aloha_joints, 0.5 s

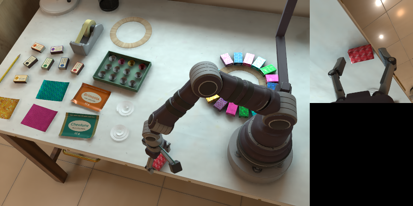R joints -6 52 22 97 21 32 30, 265 94 24, 0 0 -100, 36 93 0, 68. Camera 109 381 851, 23 -48 -85, -95 -28 -10
[-0.106, 0.903, 0.391, 1.688, 0.359, 0.560, 0.523, 0.74]

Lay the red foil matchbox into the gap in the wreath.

[-0.109, 0.931, 0.385, 1.682, 0.356, 0.538, 0.522, 0.74]
